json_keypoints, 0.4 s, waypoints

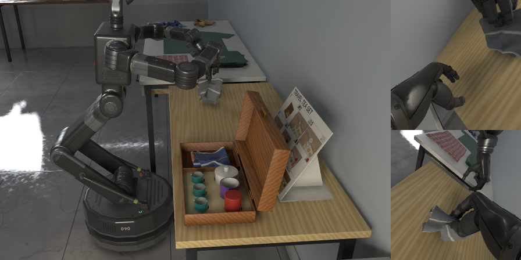R 472 34 135, 0 -1 -100, 1 100 -1, 0, tips 15 31 123, 23 46 124, 6 46 125, -10 43 56, -22 42 51. L 492 236 112, 0 -1 -100, -90 43 0, 45, tips 15 -17 125, 24 -77 125, 6 -77 126, -10 -40 66, -21 -39 60. Base. Camera 265 -1987 870, 6 89 -45, 100 -7 -1
{"right": {"points": [472.2, 35.3, 255.1, 471.6, 24.2, 135.2, 471.8, 44.4, 135.0], "thumb": [15.4, 31.1, 123.4], "index": [23.3, 46.3, 124.4], "middle": [6.1, 46.1, 125.3], "ring": [-10.5, 43.0, 55.8], "little": [-22.0, 41.9, 50.9]}, "left": {"points": [492.4, 237.2, 232.1, 462.9, 250.4, 112.0, 522.0, 222.5, 112.2], "thumb": [15.2, -16.7, 124.6], "index": [23.7, -77.1, 125.3], "middle": [6.4, -77.1, 125.6], "ring": [-9.9, -40.2, 66.2], "little": [-21.0, -39.4, 59.8]}, "base": [0.0, 0.0, 0.000]}

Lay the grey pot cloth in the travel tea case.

{"right": {"points": [472.1, 32.8, 255.4, 471.6, 22.2, 135.5, 471.8, 42.2, 135.4], "thumb": [20.4, 70.7, 104.1], "index": [16.5, 27.7, 114.4], "middle": [3.5, 27.3, 112.4], "ring": [-10.7, 43.3, 55.6], "little": [-21.5, 41.8, 50.8]}, "left": {"points": [492.1, 234.2, 233.0, 462.6, 247.7, 113.0, 521.6, 219.8, 113.1], "thumb": [15.3, -16.8, 124.6], "index": [23.7, -77.2, 125.3], "middle": [6.4, -77.2, 125.6], "ring": [-10.0, -40.4, 65.5], "little": [-21.7, -39.5, 59.4]}, "base": [-7.7, -91.3, -0.001]}
